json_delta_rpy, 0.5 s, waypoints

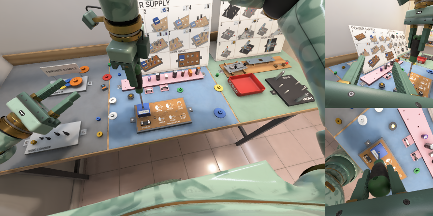R 440 4 207, 0 2 -100, 93 -37 0, 33. L 453 201 188, 62 -78 9, -76 -63 -15, 55. Base. Head -12 58. Camera 163 -14 466, 52 -11 -85, -21 -98 0

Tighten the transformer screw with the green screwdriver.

{"right": {"position": {"x": 1.6, "y": -2.4, "z": -2.5}, "rotation": {"roll": -0.4, "pitch": 0.0, "yaw": -60.2}, "grip": 0.00}, "left": {"position": {"x": 0.4, "y": 0.0, "z": 0.1}}}
